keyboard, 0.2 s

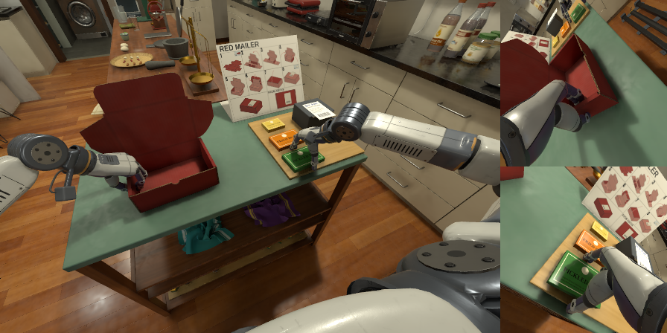R 182 475 504, -1 100 0, -45 0 89, 96, tips 15 -11 123, 24 104 125, 6 104 125, -10 40 66, -22 39 59. L -336 462 361, -12 99 11, -83 -4 -55, 5, tips 15 -38 123, 23 -58 125, 6 -59 125, -10 -43 56, -22 -42 51. Base. Camera 1287, 0 72 69, 100 0 0

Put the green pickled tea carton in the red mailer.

R> a1 f2 L> x5
